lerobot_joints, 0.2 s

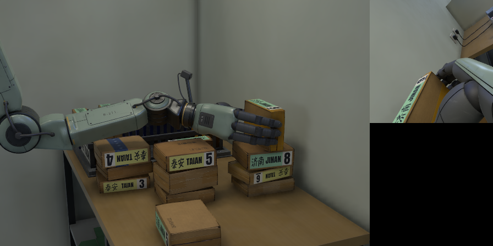R joints 13 9 91 -59 -37 141, 726 -250 182, 97 -12 -20, -12 -99 1, 115, tips 19 -19 144, 27 134 143, 5 132 147, -17 131 143. Torso joints 617. Base. Camera -22 -1221 521, 46 84 -27, 88 -48 -1
{"j1.pos": 13.1, "j2.pos": 9.2, "j3.pos": 91.3, "j4.pos": -59.4, "j5.pos": -36.8, "j6.pos": 141.2, "grip.pos": 100, "thumb_x.pos": 19.3, "thumb_y.pos": -18.5, "thumb_z.pos": 143.6, "index_x.pos": 27.3, "index_y.pos": 134.0, "index_z.pos": 142.5, "middle_x.pos": 5.1, "middle_y.pos": 132.2, "middle_z.pos": 146.8, "ring_x.pos": -16.5, "ring_y.pos": 131.2, "ring_z.pos": 143.2, "t1.pos": 617.3, "forward.pos": 0.0, "left.pos": 0.0, "turn_left.pos": 0.0}

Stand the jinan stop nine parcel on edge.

{"j1.pos": 13.1, "j2.pos": 9.3, "j3.pos": 91.5, "j4.pos": -59.1, "j5.pos": -37.0, "j6.pos": 140.8, "grip.pos": 100, "thumb_x.pos": 19.3, "thumb_y.pos": -19.6, "thumb_z.pos": 143.5, "index_x.pos": 27.3, "index_y.pos": 135.0, "index_z.pos": 142.5, "middle_x.pos": 5.2, "middle_y.pos": 133.1, "middle_z.pos": 146.9, "ring_x.pos": -16.6, "ring_y.pos": 132.0, "ring_z.pos": 143.2, "t1.pos": 617.3, "forward.pos": -0.1, "left.pos": 0.0, "turn_left.pos": 0.0}
